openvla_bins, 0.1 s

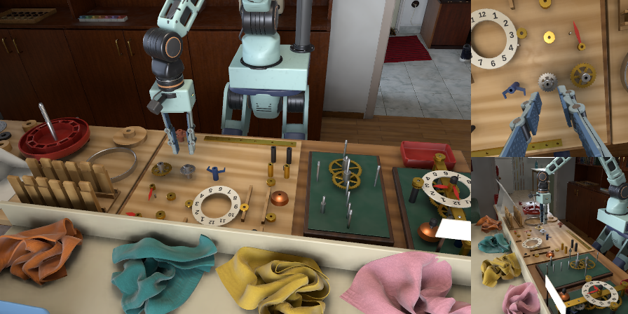R -141 -31 983, 7 79 61, -99 -1 13, 32. Base. Camera 681, -6 -79 -61

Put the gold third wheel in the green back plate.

112 131 134 128 128 128 59 128 128 128
